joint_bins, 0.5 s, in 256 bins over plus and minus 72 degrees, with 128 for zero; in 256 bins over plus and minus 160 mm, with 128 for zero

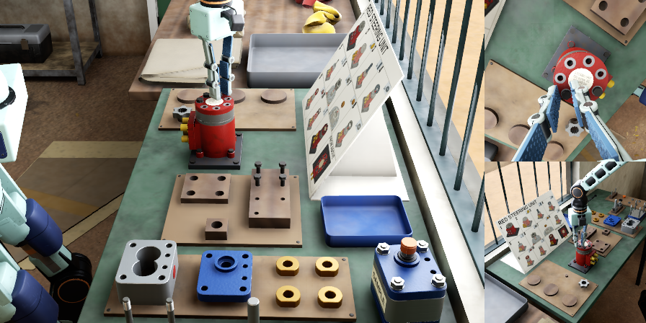R joints -22 30 -17 106 12 45 56, 502 72 968, 0 1 -100, -84 -54 0, 19. Torso joints 401. Base. Camera 314 -1095 1527, 16 83 -53, 98 -21 -2

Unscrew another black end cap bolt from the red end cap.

144 128 149 126 113 129 56 15 128 128 128 128
